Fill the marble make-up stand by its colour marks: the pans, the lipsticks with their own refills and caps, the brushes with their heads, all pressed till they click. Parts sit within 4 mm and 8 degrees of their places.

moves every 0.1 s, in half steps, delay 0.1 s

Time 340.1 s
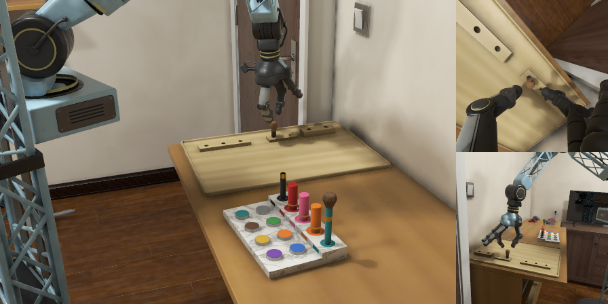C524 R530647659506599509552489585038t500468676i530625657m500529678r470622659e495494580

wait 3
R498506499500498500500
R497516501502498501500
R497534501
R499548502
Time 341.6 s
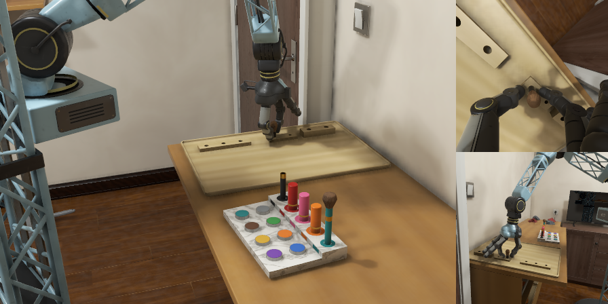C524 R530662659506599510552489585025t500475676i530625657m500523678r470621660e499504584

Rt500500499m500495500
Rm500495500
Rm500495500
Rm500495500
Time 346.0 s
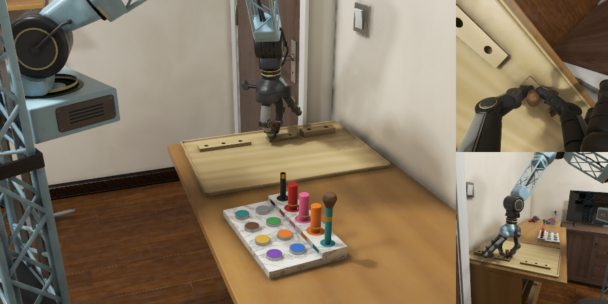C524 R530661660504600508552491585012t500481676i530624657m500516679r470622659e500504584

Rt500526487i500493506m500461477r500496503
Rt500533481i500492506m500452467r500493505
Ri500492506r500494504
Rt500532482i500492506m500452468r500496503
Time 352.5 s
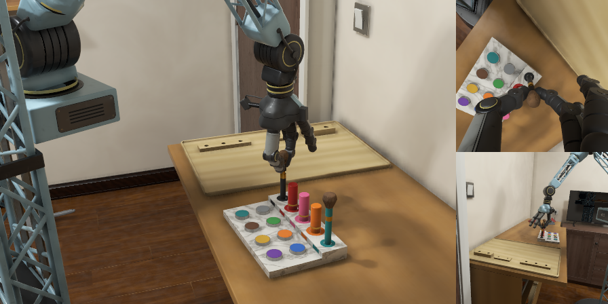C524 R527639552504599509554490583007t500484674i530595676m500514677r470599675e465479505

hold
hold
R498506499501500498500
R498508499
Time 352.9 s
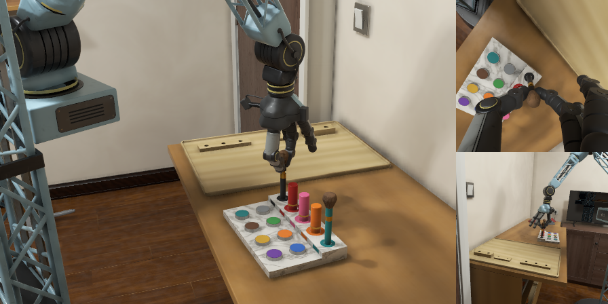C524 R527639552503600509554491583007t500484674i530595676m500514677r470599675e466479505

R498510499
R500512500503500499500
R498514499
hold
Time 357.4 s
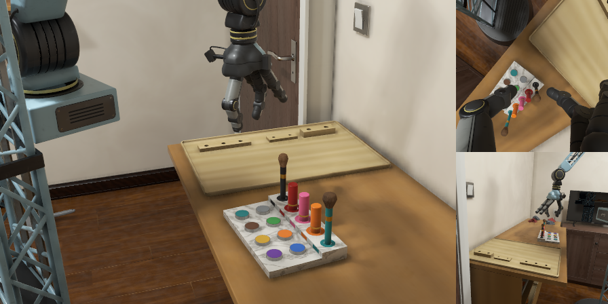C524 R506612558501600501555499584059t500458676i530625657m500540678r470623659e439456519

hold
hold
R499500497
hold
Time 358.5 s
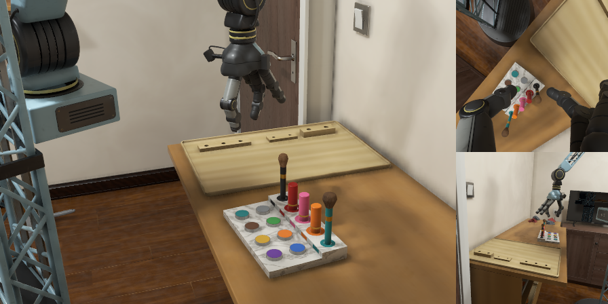C524 R505612558500600500555500584059t500458676i530625657m500540678r470623659e439456519

done
